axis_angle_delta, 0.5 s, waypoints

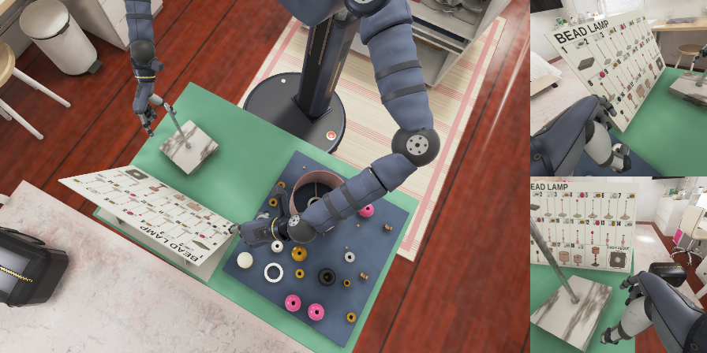R 571 -48 70, -13 56 -82, 97 23 0, 59, tips 15 -4 125, 15 97 125, 6 43 75, -10 41 66, -22 39 59. L 534 387 104, -9 -44 -89, -98 21 -1, 37, tips 16 -11 112, 15 -82 113, 7 -44 74, -10 -41 66, -21 -39 60. Base. Camera 602 554 1081, -18 -24 -95, -80 60 0

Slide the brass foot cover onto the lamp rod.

right position: 0.0 0.0 -0.1; gripper: 5.9; thumb: 0.0 0.0 0.0; index: 0.0 -0.1 0.0; middle: 0.0 0.0 0.0; ring: 0.0 0.0 0.0; little: 0.0 0.0 0.0
left position: -8.7 15.8 -4.1; rotation: 0.72 -0.13 -0.68 2.4; thumb: 0.0 0.0 0.0; index: 0.0 0.0 0.0; middle: 0.0 0.0 -0.1; ring: 0.0 0.1 0.0; little: 0.0 0.0 0.0
